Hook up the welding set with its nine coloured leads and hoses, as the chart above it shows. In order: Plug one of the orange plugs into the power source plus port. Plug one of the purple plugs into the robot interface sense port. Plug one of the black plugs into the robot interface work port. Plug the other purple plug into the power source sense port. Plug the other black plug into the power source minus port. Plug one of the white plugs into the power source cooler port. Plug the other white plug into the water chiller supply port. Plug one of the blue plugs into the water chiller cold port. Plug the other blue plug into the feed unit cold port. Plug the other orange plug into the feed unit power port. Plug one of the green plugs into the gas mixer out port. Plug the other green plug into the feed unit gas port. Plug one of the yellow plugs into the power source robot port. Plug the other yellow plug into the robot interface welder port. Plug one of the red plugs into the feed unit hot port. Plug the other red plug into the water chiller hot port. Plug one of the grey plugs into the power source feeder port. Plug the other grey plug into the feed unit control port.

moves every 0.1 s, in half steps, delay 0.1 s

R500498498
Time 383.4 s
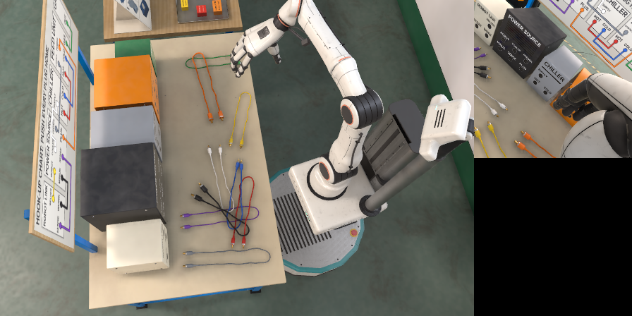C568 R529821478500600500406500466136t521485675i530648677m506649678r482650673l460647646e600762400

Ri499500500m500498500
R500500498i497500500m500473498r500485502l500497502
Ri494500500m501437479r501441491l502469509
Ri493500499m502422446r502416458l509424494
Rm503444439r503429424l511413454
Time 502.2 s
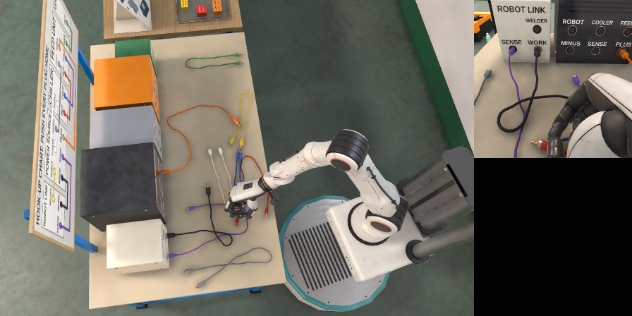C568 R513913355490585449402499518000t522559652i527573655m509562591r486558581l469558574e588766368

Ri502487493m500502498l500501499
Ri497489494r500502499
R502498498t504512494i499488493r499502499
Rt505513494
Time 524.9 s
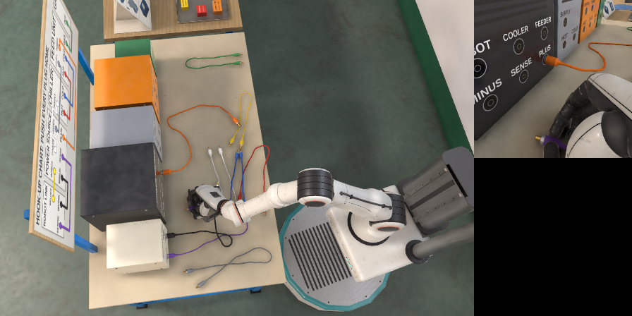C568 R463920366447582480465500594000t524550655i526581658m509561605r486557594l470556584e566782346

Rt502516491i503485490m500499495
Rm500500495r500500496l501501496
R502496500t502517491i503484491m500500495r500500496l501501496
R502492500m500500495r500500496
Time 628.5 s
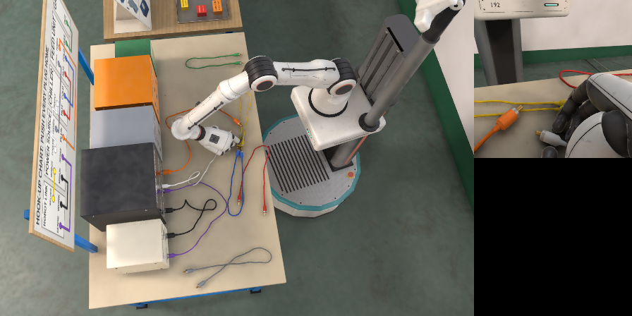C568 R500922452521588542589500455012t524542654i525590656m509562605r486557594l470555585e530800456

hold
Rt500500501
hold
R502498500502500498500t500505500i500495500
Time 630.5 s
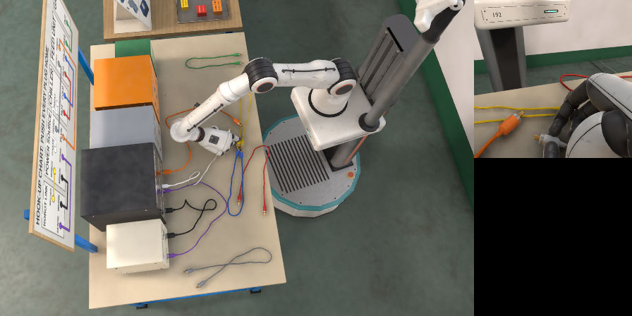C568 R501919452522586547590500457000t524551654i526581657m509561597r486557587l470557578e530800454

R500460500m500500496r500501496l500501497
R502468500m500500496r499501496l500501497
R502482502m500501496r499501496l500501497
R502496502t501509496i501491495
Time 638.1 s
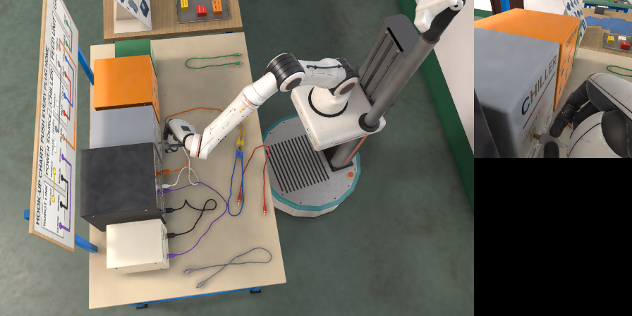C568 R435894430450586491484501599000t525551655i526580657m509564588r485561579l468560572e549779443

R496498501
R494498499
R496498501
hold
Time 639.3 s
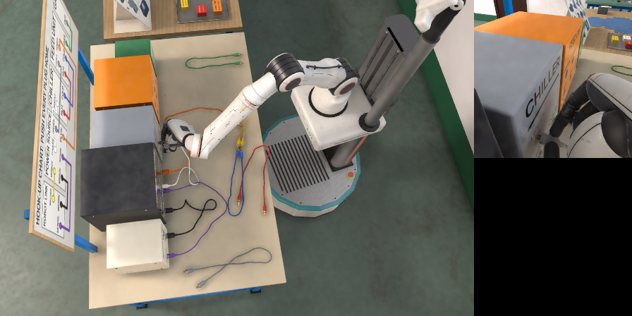C568 R433894430448585490483501599000t524551655i526581657m509564588r485561579l468560572e548779443

R485494493
R485494493
R487496493
R489496494
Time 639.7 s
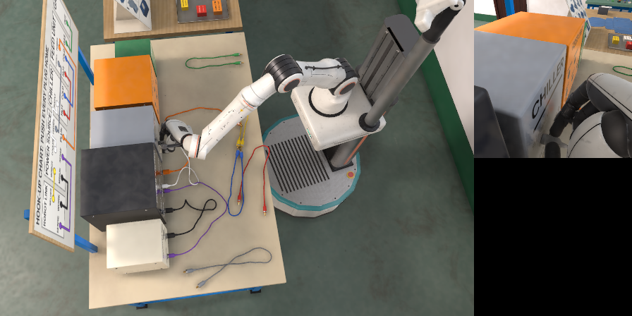C568 R431894430448585491483501599000t523551654i526581657m509564588r485561579l468560572e547780443

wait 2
R493496495t502510496i502490495
R497496495t501500500i500499500l500500501
Rt500499500i500501500l500500501
R499496496t500498500i500502500l501500500
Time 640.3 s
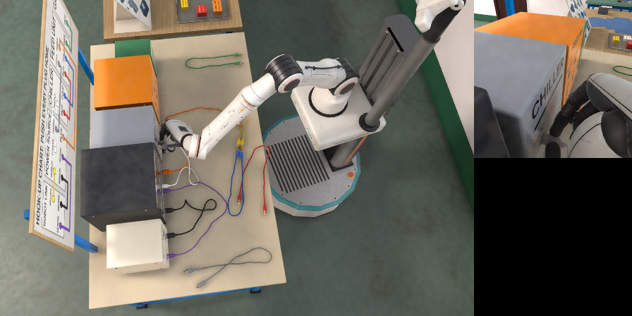C568 R431894430447584490483501599000t523551654i526581657m509564588r485562579l468560572e547780443

R502498498t500497500i500502499l501500500
R506496499t500496500i500502500
R508490502t501492500i499509499m500499506r500498505l501497503
R513482505500500498500t501494500i499509499m500499508l501499503
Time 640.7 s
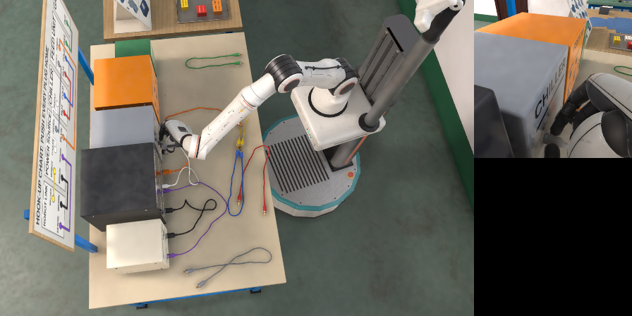C568 R431893429447584490483501598004t523548654i525584657m509564588r485562579l468560572e548780443

R535472511504504493500i499506499m499501510r501497510l501499506
R554468515505508487500i500501500m499500509r500499506l501499504
R553470512502506488500i500499500m500499508r500500505l502497505
R539478510m500500503r500500503l501498505
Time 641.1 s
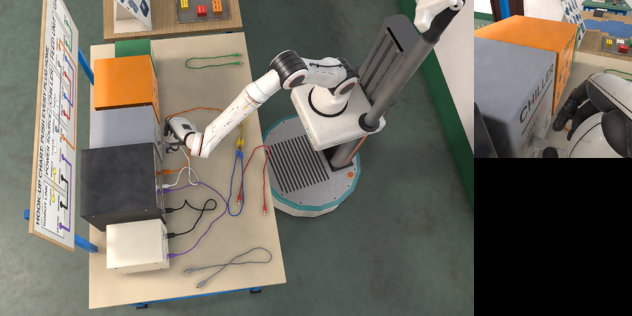C568 R438889430451587493485500599014t524542654i524593656m509563599r486558588l469558578e552775444

R521488506i500499500m500500503r500500503l501499506
Rm500500502r500500503l500500503
Rr500499502l500500502
Ri500499500r500499502
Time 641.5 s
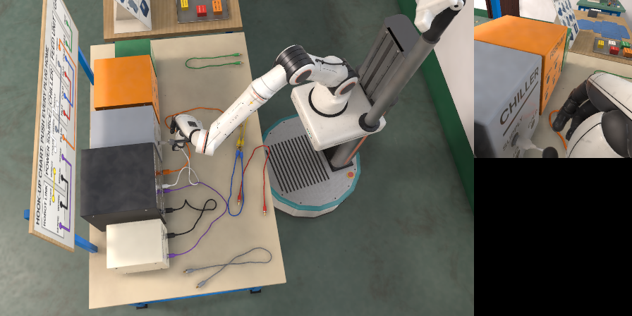C568 R443886431453588493486500599013t524542654i525592656m509562604r486558592l470555584e555771445

R504498503500498498500
R515492505500490500500
R527486505502478500500
R535484507502460500500
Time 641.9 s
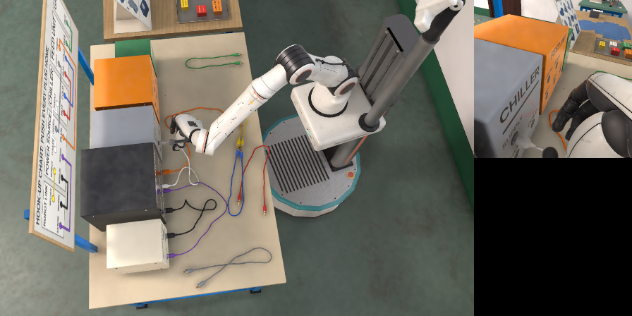C568 R444886432454588492483500599013t524542654i525591656m509562605r486557594l469555585e556770446

R537488507500446500500t500497500i499503500
R537492507500440500500t500491501i499508500
R538494505500440502500t498486507i497513507
R534498503500448502500t495485515i497516517
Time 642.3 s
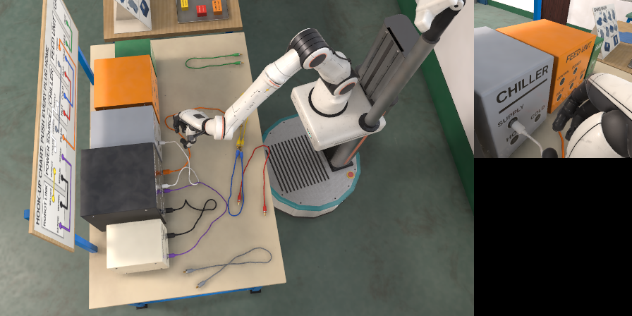C568 R452883432459589478449498586018t524539654i524595656m509562605r486557594l469555585e566760454

R530498502500452500500t498484520i498516520
R522498500500460500500t502487514i500512512
R520498502498466502500t502492507i501507505
R518498502498470502500t500497501i500503501
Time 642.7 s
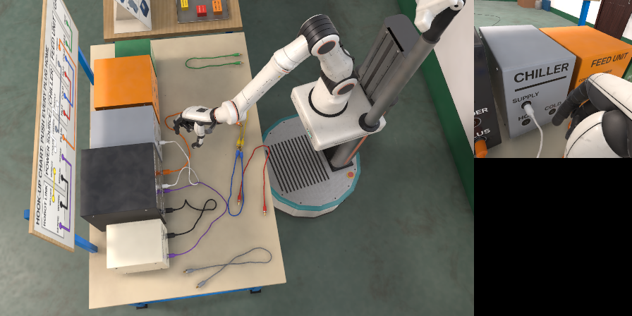C568 R458883431468589466424497564046t520521673i521614676m509562605r486557594l469555585e573755462

R516498501498474502500t501498500
R514498501498476500500t502498500
R510498500498480500500t499498500
R510498500498482502500
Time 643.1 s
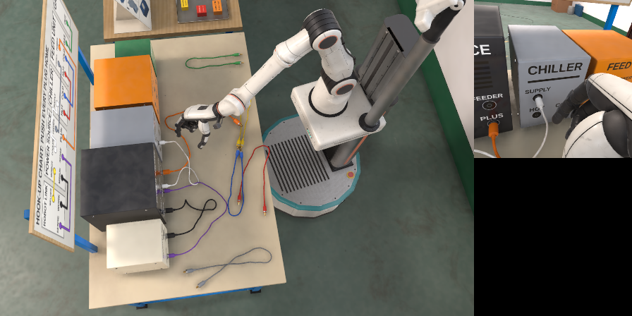C568 R462884430477589460411497544054t523515676i521619678m509562605r486557594l469555585e574753466

R510498500498482502500
R511498498500482500500
R511498498500482500500
R511498498498482502500
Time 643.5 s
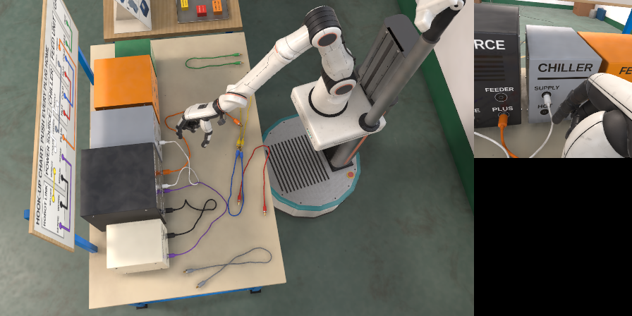C568 R465884430482589457405496532055t521514676i521619678m509562605r486557594l469555585e575753468

R513498498498480502500
R513500498500478500500
R515500499500478500500
R516500499498474500500
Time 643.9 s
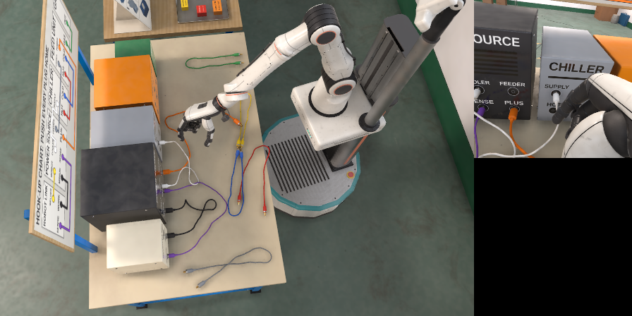C568 R467884430488589455402496518055t521514676i521619678m509562605r486557594l469555585e574753470

R519502498498468500500
R521502498498462500500
R525502495498454502500
R534504494498444502500
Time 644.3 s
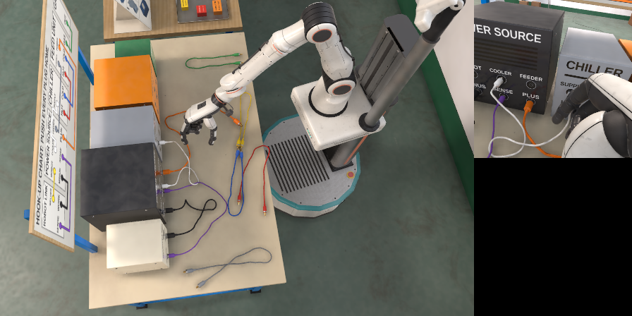C568 R471884429498588453400495495055t521514676i521619678m509562605r486557594l469555585e572754472

R534506494498440502500
R535506497498438502500
R534504494498438500500
R534504494498438500500
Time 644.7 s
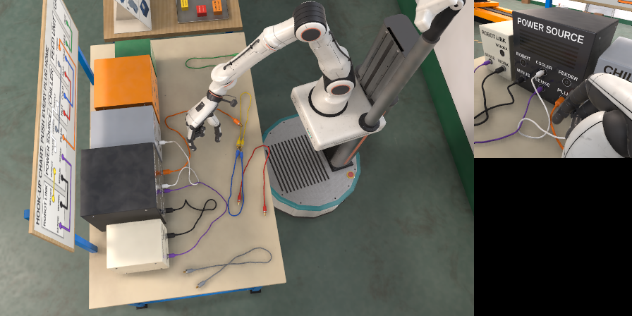C568 R479886428516589456411493454055t521514676i521619678m509562605r486557594l469555585e565757476

R534506494498438502500
R534506493496438501500
R535506491496438499500
R535506491496438499500
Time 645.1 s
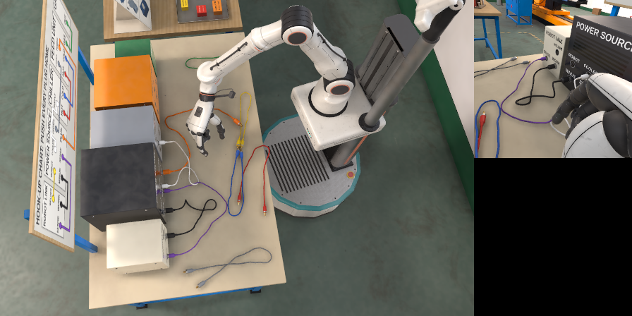C568 R487887427533589468441493420055t521514676i521619678m509562605r486557594l469555585e555764477

R535506491496438499500
R537508489496438499500
R537508487496438499500
R537508487496438499500
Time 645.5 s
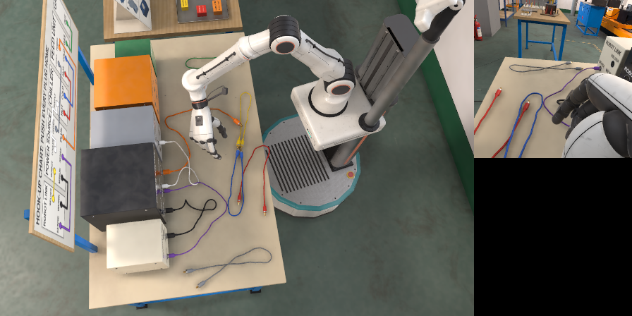C568 R495889426544588485483492402055t521514676i521619678m509562605r486557594l469555585e546772473

R535508489496440499500
R537508489496440497500
R539510487496438497500
R539510487496438497500
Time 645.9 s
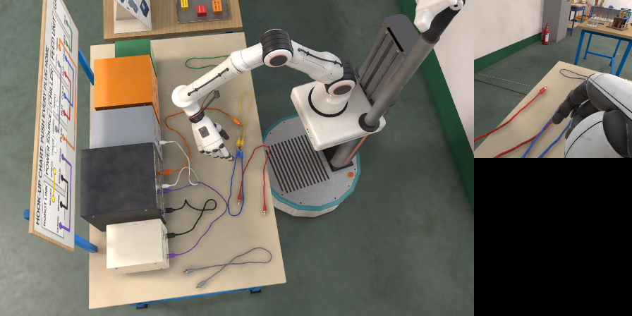C568 R503891424547588505528490405055t521514676i521619678m509562605r486557594l469555585e541779465

R539510487498440498500
R539510489498440498500
R541512490498438498500
R542514492498440498500
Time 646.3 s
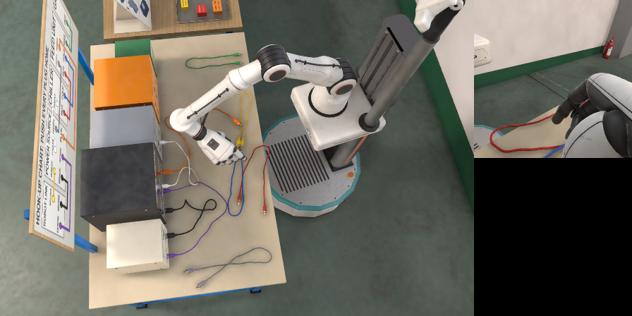C568 R511894423541588524568489427055t521514676i521619678m509562605r486557594l469555585e539785454

R542514492498440498500
R542514494499440496500
R542514496499440496500
R537514497498446498500
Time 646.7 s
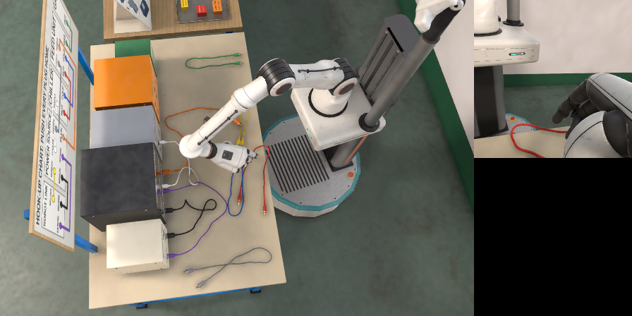C568 R519897422527588539593487465055t521514676i521619678m509562605r486557594l469555585e543787442

R523508498500468500500
R508502500500490500500
hold
hold
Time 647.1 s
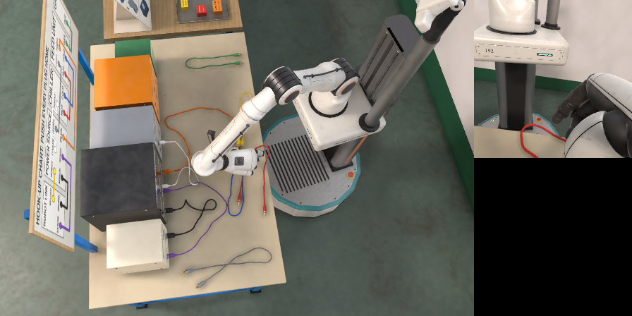C568 R523899421517588545599486490055t521514676i521619678m509562605r486557594l469555585e547786435

R516508503500480498500
R530518504500460498500
R534530505500466500500
R524532511500484500500
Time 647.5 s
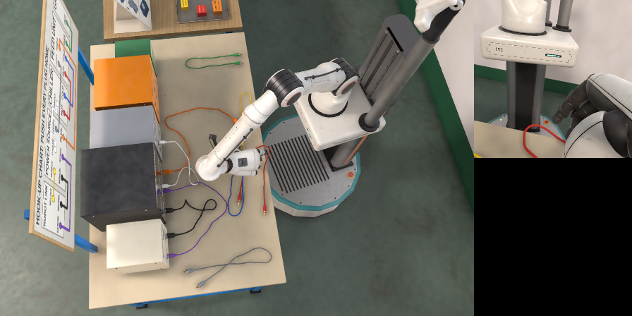C568 R526902421511588547599485505055t521514676i521619678m509562605r486557594l469555585e549786432

R512520511
hold
hold
hold
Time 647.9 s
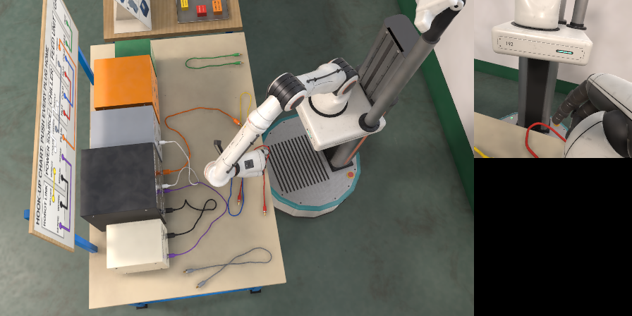C568 R528906423508587548598485512055t521514676i521619678m509562605r486557594l469555585e550787430

R502500502
R497504514500504498500
R491508537502512492500
R487518542500512490500
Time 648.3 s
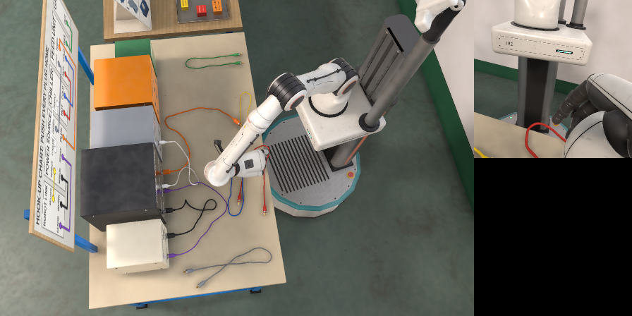C568 R528907423509587548598484511055t521514676i521619678m509562605r486557594l469555585e550787430

R492530529
R498530512500502500500
R493520505
R484510501
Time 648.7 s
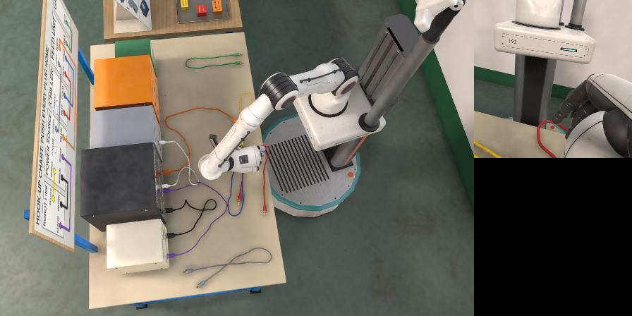C568 R527912429516587547598480505054t522515676i521619678m509562605r486557594l469555585e545792433

R475506501
R467504500
R465500499t499498501
R467498500
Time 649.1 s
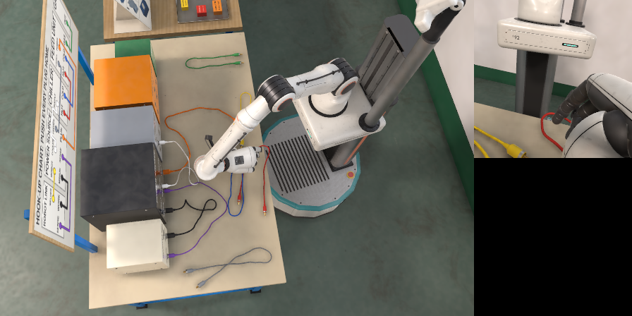C568 R521914429516587547598480504054t521515676i521619678m509562605r486557594l469555585e542796433

R467498500t500499500
R476502497501498504500t500504500i500495500
R495506497500496512500t500504500
R511508496499496516500t500506498i500490491
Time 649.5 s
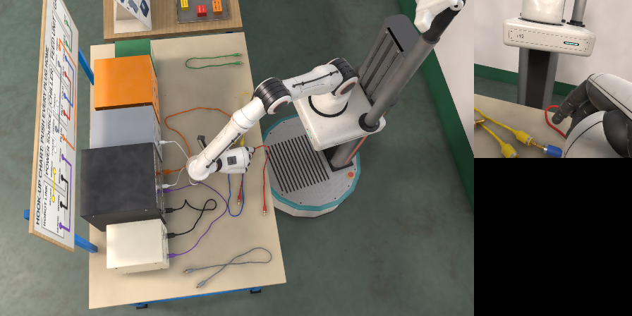C568 R514914429515587548598481504054t522515677i521618678m509562605r486557594l469555585e540800433

R515508495498496518500t500509491i502488482
R513508494496496518500t499511484i502489480
R513506494496496518500t500508485i502491488
R509506498497498514500t500502492i502491495
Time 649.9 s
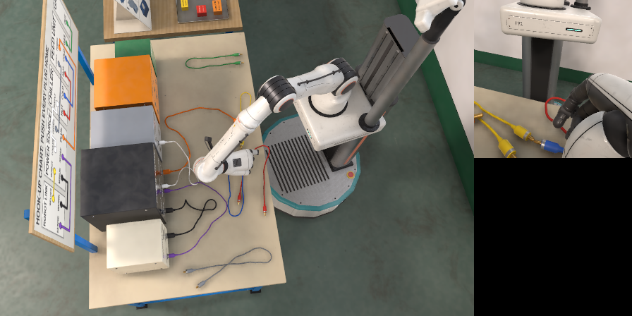C568 R516916427502588548600494507034t522527668i523602661m509562605r486557594l469555585e544794432

R504510499t501506492i500497499
R502512502t502511494i501495499
R502514502i500496500
R502510502t501508499
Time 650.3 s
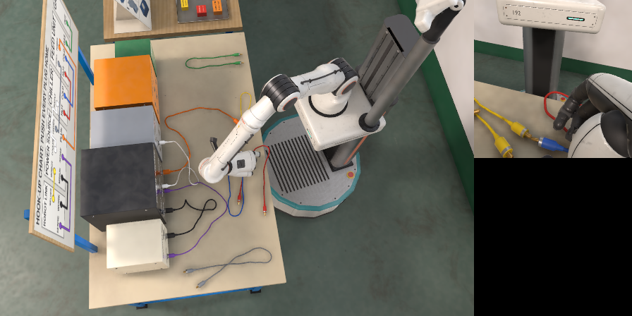C568 R516919427496588547600500508023t523534656i524595656m509562605r486557594l469555585e546792431

Rt500497500i501496500
Rt500502498i501492497m500500497r500500497l501501498
Rt500501500i500499500m500500501r500499500l501500500
Rt500503499i500498499m500500501
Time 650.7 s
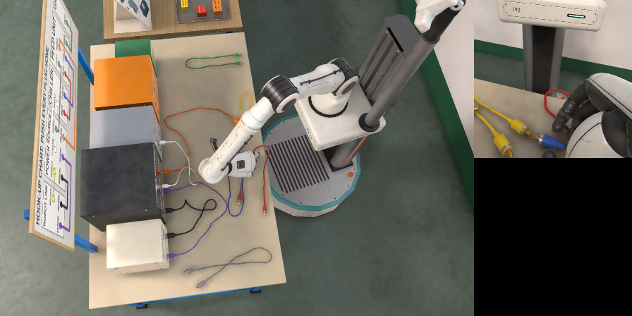C568 R517920427496588547600500508015t524539654i525589656m509562605r486557593l469555584e545793431

R502502502500498500500t500502501i499504502r500500502
R501506504500496500500
R501508504
R501506504
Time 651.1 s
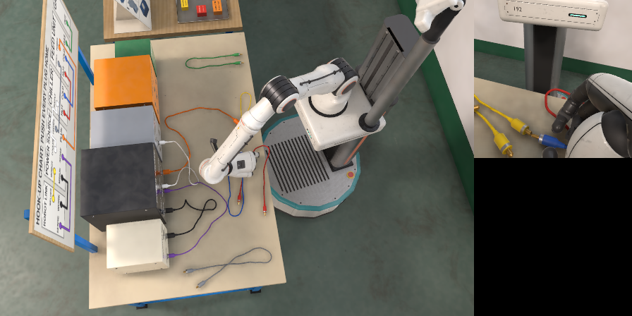C568 R517921427496588547600500510012t524542654i525590657m509562605r486557594l470555585e545793431

R500506502
R500506502
R502498502
R502498502
